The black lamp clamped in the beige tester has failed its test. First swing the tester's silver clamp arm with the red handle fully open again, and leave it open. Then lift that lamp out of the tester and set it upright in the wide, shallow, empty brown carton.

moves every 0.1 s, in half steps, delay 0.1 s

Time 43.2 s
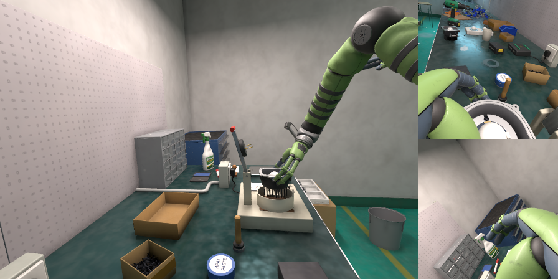C509 R645473435406534502499490600118t515472641i523610644m506610644e783440369 L558561423437577514521500598104t513522642i523403644m506403644e605455371

L449460416500524500500t505464507
L434484395500530500500
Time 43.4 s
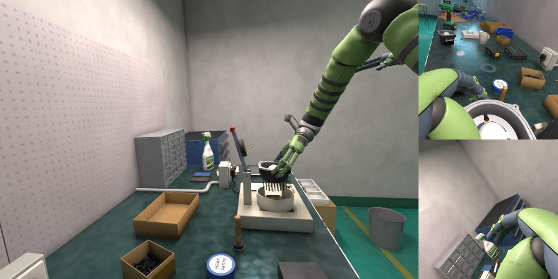C509 R645473435406534502499490600118t515472641i523610644m506610644e783440369 L554555418438577517526500596104t513522642i523403644m506403644e604450362

L425494388500534500500
L419496394500534500500
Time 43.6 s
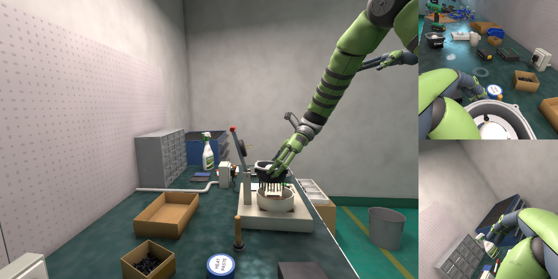C509 R645473435406534502499490600118t515472641i523610644m506610644e783440369 L548555409440577523536500593104t515522643i523403644m506404644e601446352

L409498408500532500500
L396498433500530500500
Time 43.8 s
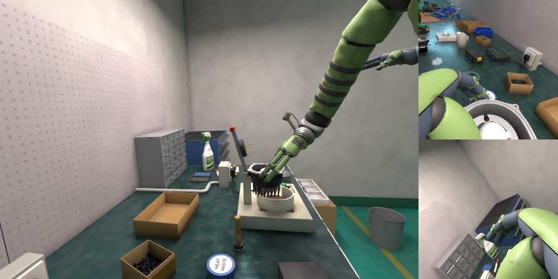C509 R645473435406534502499490600118t515472641i523610644m506610644e783440369 L540555400443577529546500589104t515522643i523403644m506404644e598443343

L382498461500528500500
L377496490501524502500
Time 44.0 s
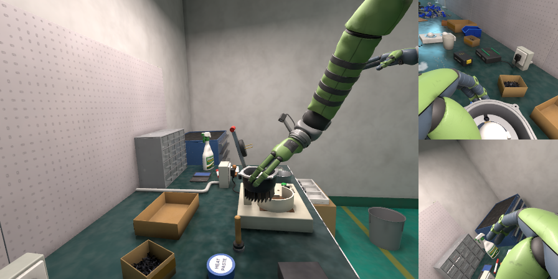C509 R645473435406534502499490600118t515472641i523610644m506610644e782440370 L531555395447577535554500584104t515522643i523403644m506404644e595443338

L374494514501518502500
L378494532501514502500
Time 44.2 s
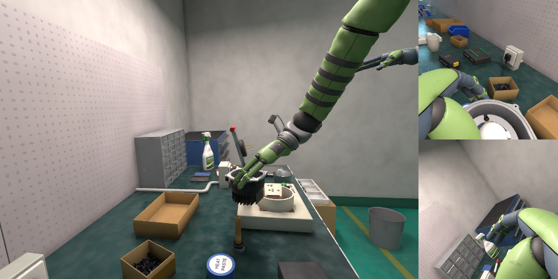C509 R644473435406534502499490599118t515472641i523610644m506610644e782440370 L520555395449577538560500580104t515522643i523403644m506404644e592444337

L377494543501512502500
L378496546501512502500
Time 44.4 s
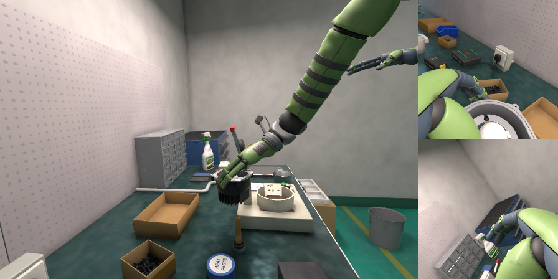C509 R644473435406534502499490600118t515472641i523610644m506610644e782440370 L509555398451577540564500577104t515522643i523403644m506404644e589447340

L378494546501512502500
L380494546503512501500
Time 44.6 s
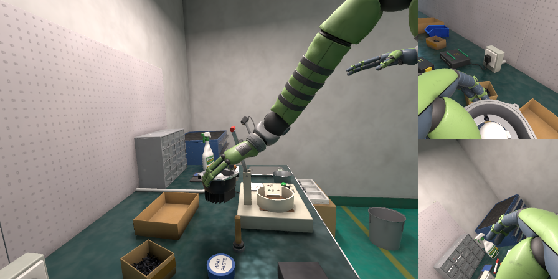C509 R644473435406534502499490600118t515472641i523610644m506610644e782440370 L498555402452577542566500575104t515522643i523403644m506404644e585451343

L378494546503512501500
L379494548503512501500
